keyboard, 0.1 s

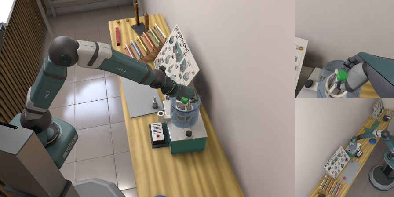R 121 886 799, 7 94 33, 98 0 -19, 39, tips 15 20 124, 24 74 125, 7 74 125. Base. Camera 1954, -4 74 67, 100 6 0

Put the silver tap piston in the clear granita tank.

> r6 x6 thumb 0 4 -1 index 0 -1 0 middle 0 -2 0
